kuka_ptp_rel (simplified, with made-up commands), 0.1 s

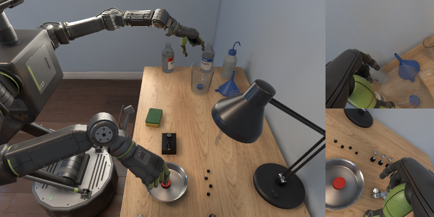R joints 101 66 -94 89 -110 68 -137, 568 -418 161, 0 0 -100, 96 -27 0, 47, tips 15 4 124, 15 89 125, 6 44 74, -10 40 66, -22 39 60. L joints 96 29 -83 62 53 -59 46, 739 210 233, 31 2 -95, -95 -8 -31, 47, tips 15 -4 125, 15 -89 125, 6 -43 74, -10 -40 66, -21 -39 59. Torso joints 299. Camera 614 -733 728, -2 73 -68, 100 2 -1

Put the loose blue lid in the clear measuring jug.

R: PTP_REL {A1 0.00, A2 -0.05, A3 0.00, A4 -0.06, A5 0.02, A6 0.01, A7 -0.03}
R: GRIP(47.3)
L: PTP_REL {A1 0.44, A2 1.28, A3 0.32, A4 2.87, A5 -0.16, A6 -1.56, A7 1.03}
L: GRIP(47.1)
